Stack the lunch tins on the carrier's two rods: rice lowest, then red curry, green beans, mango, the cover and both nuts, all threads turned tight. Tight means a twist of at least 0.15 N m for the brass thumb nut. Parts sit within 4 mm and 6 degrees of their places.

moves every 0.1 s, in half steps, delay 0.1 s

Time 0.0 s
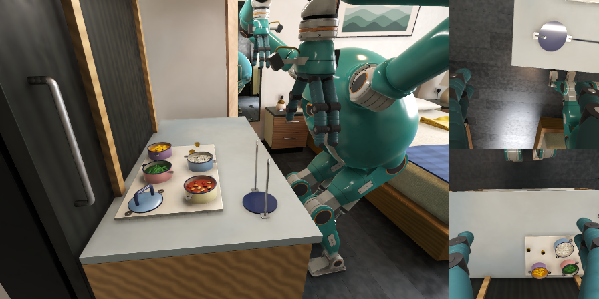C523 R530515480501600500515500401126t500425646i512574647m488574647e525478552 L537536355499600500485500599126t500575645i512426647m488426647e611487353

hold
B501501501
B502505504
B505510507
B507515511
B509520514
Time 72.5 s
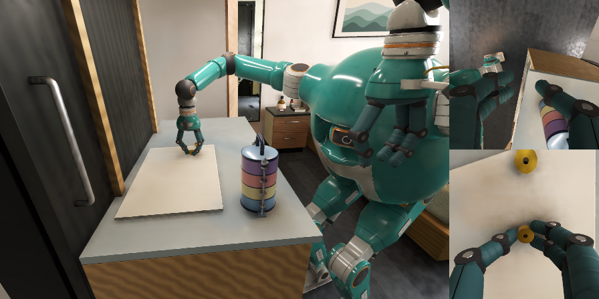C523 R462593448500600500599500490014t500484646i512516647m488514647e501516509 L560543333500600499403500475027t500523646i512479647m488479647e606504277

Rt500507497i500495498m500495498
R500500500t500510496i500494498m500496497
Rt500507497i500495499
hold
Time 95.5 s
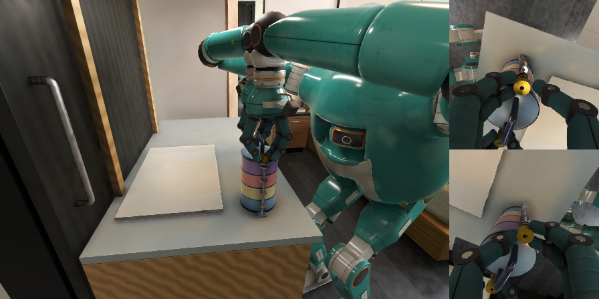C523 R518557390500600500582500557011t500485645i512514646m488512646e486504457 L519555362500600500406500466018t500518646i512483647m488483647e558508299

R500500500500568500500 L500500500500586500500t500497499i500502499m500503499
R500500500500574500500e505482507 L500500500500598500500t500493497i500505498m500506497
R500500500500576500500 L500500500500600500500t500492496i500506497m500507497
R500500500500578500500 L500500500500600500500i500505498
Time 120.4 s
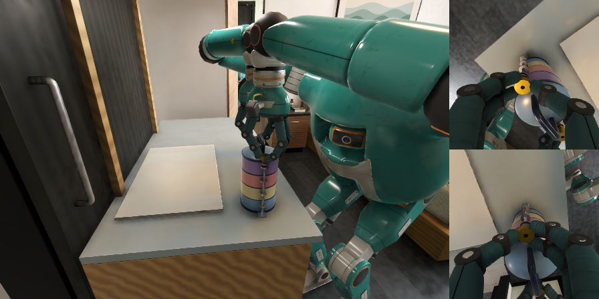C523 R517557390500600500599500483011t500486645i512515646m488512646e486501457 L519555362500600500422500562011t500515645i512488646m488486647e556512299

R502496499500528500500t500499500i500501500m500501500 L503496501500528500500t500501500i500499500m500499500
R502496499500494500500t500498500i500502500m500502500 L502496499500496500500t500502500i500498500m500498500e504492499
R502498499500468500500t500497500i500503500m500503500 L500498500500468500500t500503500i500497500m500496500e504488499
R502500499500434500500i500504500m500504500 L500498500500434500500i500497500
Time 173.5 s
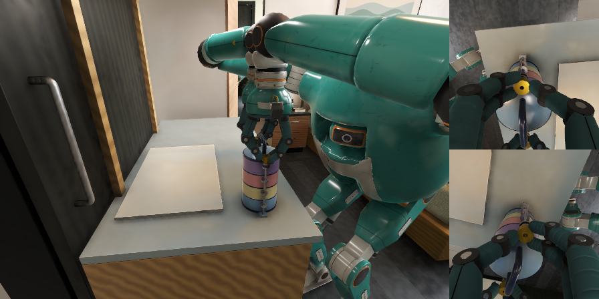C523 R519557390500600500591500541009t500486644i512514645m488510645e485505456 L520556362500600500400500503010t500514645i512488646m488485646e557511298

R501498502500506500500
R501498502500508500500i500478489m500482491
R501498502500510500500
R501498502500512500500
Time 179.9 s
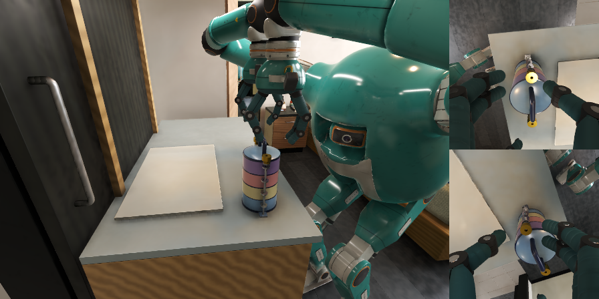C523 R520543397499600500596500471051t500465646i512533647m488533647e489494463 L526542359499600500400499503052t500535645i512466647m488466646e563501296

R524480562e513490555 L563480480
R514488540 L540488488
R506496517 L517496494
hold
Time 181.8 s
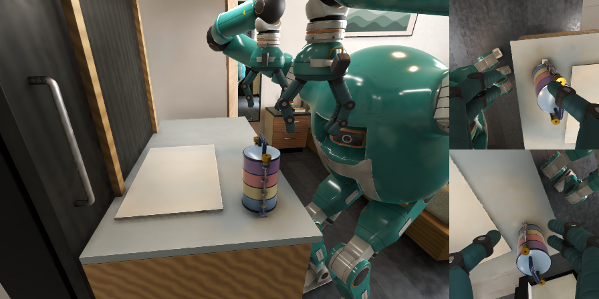C523 R526538410500600500596500471060t500461645i512538646m488538647e492492475 L540537354500600500400500503059t500539645i512462646m488462646e573498290

done
